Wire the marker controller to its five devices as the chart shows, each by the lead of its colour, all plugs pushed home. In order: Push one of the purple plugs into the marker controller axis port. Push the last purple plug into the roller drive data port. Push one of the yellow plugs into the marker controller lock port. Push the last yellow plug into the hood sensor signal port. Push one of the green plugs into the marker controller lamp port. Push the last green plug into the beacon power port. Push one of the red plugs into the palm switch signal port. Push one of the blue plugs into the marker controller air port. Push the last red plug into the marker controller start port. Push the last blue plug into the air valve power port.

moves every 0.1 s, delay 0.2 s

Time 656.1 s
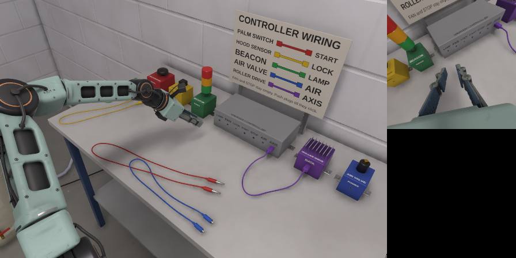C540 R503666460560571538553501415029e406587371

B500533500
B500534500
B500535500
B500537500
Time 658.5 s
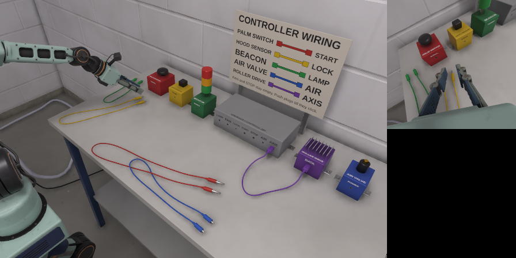C540 R441666513560571537552500415029e345587424

hold
hold
R500501500
R500507500500501500500
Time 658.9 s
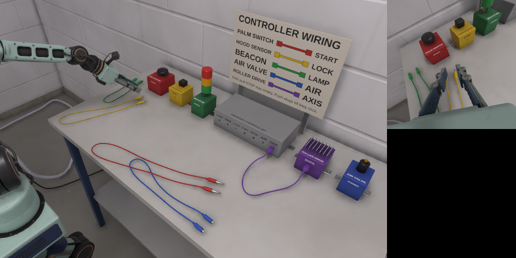C540 R439666514560571537552501415029e344587425

R499515499500502500500
R499523499500503500500
R499528499500504500500
R499526500500503500500
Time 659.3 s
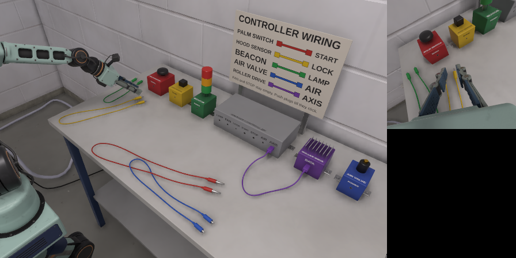C540 R439670514561571536550501414029e343592427

R499521500
R500515499
R501511499
R500506500
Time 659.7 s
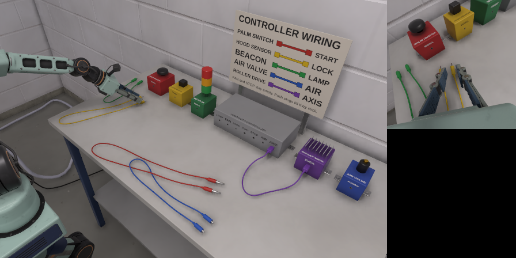C540 R439681514562571534547500412029e342599429

R500503500
hold
R500501500
hold
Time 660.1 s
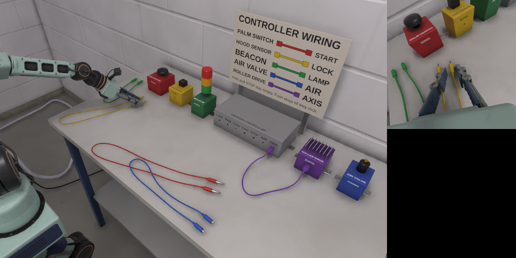C540 R439683514562571534548500412029e342599430

hold
hold
hold
R499500501
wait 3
R500501500500501500471
